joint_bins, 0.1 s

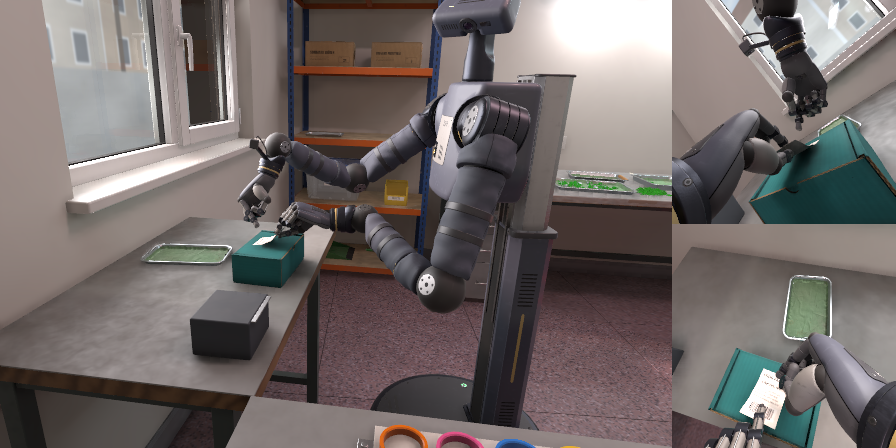R joints 48 12 -39 85 43 -88 69, 589 7 122, -28 56 -78, 88 -17 -44, 0, tips 21 44 80, 17 48 124, 6 43 74, -10 40 66, -23 39 59. L joints 16 20 -59 114 -55 -66 72, 523 38 108, 76 2 -65, -65 2 -76, 0, tips 16 -42 123, 18 -52 125, 6 -45 63, -10 -43 56, -22 -42 51. Torso joints 678. Base. Camera 368 1098 467, 1 -95 -30, -100 -2 2

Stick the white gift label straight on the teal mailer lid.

126 129 128 130 128 128 128 0 128 128 128 128 128 128 128 128 128 128 128 128 128 128 128 128 124 129 127 130 124 124 0 128 128 128 128 128 128 128 128 128 128 128 128 128 128 128 128 128 128 128
